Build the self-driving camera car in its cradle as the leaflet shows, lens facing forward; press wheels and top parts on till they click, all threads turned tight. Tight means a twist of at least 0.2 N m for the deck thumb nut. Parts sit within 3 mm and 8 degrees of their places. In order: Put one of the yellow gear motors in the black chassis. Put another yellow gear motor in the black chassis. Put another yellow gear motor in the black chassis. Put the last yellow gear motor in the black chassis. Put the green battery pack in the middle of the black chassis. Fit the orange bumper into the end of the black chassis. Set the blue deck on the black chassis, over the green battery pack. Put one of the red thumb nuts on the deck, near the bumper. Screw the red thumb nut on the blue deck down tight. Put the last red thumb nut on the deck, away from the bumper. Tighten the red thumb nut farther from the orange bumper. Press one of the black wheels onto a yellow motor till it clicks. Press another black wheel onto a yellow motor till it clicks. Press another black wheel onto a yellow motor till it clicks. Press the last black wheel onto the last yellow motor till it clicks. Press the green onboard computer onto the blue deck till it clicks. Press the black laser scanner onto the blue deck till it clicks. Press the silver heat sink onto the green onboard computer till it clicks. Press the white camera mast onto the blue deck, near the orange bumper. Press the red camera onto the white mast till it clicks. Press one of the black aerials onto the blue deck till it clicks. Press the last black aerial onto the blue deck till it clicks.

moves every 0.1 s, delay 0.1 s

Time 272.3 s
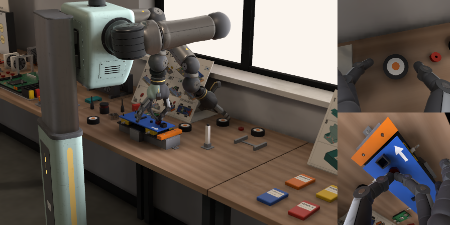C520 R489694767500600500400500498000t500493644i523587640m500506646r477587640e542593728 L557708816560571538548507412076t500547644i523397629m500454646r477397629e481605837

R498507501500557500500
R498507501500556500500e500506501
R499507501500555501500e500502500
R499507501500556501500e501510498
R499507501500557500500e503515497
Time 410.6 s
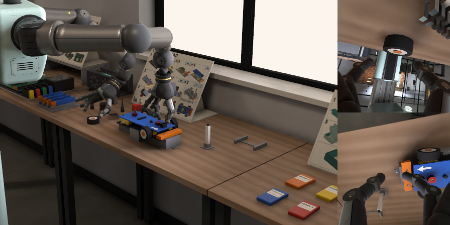C520 R495683736500600500437500578032t500475645i523603629m500524647r477603629e473593669 L412708823445561443577512438076t500548645i523397629m500454646r477397629e397608851

hold
L497499500
L497499501
hold
hold
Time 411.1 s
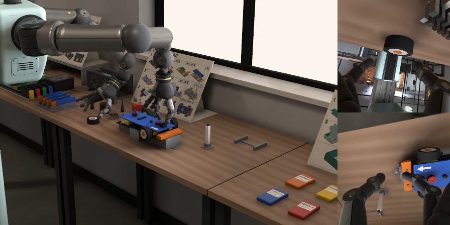C520 R495683737500600500437500578032t500475645i523603629m500524647r477603629e473593669 L411708823445561443578512438076t500548645i523397629m500454646r477397629e397608851

R498499500
L498499499
L498502498t500497500m500504500
L499508497500500501500t500496500m500505500
L500513497t500496500m500505500
L500516498500500501500t500496500m500505500
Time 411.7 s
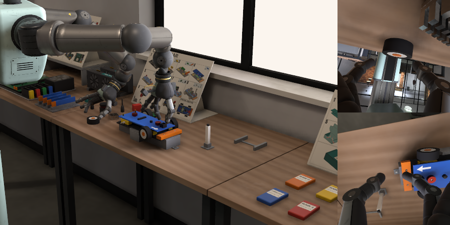C520 R494683737500600500437500578032t500475645i523603629m500524647r477603629e473593669 L412711823444561443577513438070t500545645i523397629m500457646r477397629e398609850

L499514499t500495500m500505500
L498509500m500505500
L498504500t500495500m500505500
L498501500t500495500m500505500
Lt500495500m500505500
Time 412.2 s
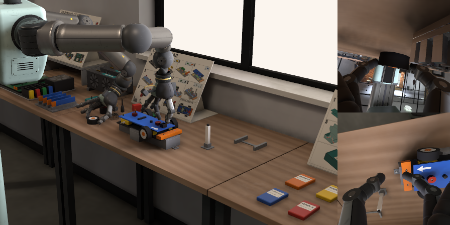C520 R494683737500600500437500578032t500475645i523603629m500524647r477603629e473593669 L412716822444560443577513438059t500541645i523397629m500464647r477397629e400614846

Lt500495500m500505500
Lt500495500m500501500
L497494498502500499500t500493499i500501501m500510498r500501501
L497482494504500497500t500479495i500505504m500530490r500505504
L497475486506499493500t500468490i500506505m500547479r500506505
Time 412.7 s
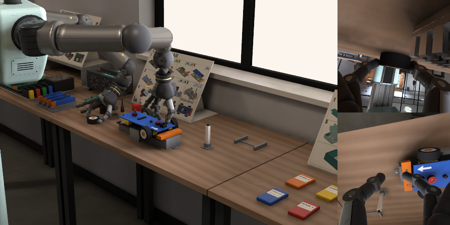C520 R495684737500600500437500578032t500475645i523603629m500524647r477603629e473593669 L412714822445562444577513438053t500537645i523398629m500467646r477398629e399613848

L498477477510498488500t500465488i500506505m500549476r500506505
L500480472513498484500t500464487i500506505m500549475r500506505
L502484467515498481500i500506505r500506505
L502488463516498479500t500464487i500507505r500507505
L504490461517497477500i500507504r500507504
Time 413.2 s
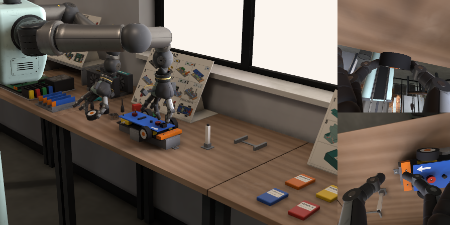C520 R494683737500600500437500578032t500475645i523603629m500524647r477603629e473593669 L413704807467586460582504442049t500536644i523407637m500469646r477407637e381603866

L506492464517496478500i500506504r500506504
L510493467517497477500i500506504r500506504
L515494470517497477500i500506503r500506503
L520496473516497477500i500503501r500503501
L524498475516497477500
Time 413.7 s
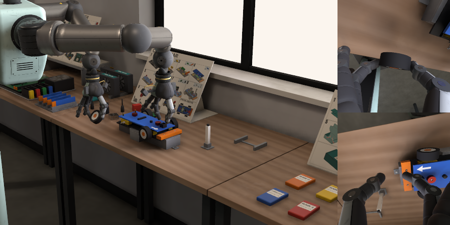C520 R494683737500600500437500578032t500475645i523603629m500524647r477603629e473593670 L420701790509599490583487446049t500536644i523417643m500469646r477417643e387600862

L527499478516497477500i500503501r500503501
L528500480516497477500i500505502r500505502
L528502481516497478500e545498421
L528504482515497478500e539494409
L521508487512498483500e525496421
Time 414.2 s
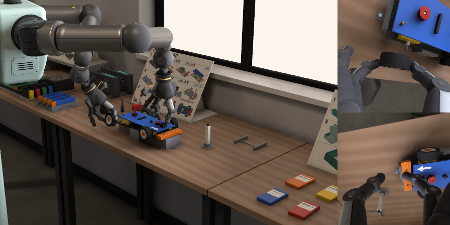C520 R495683737500600500437500578032t500475645i523603629m500524647r477603629e473593670 L436701779548586518576469443049t500536644i523421645m500469646r477422645e411600830

L511513494507499490500e512500448
L504511500e505501473
Re500501501 L500504502501499499500e500500492
R499498501
hold
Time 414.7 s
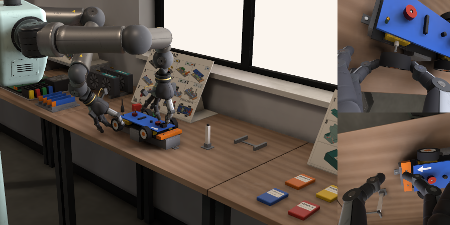C520 R495683737500600500437500578032t500475645i523603629m500524647r477603629e473594670 L442705777559577526573464442049t500536644i523422645m500469646r477422645e419599805

hold
hold
hold
L500500501
hold
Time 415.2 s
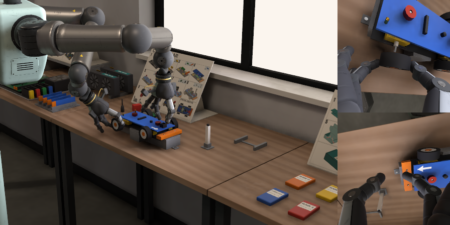C520 R495683736500600500437500578032t500475645i523603629m500524647r477603629e473593670 L442706777558577527573465442049t500536644i523422645m500469646r477422645e419599805

hold
hold
L499500504501501499500
L501500508501502498500
L503500508
L504500507
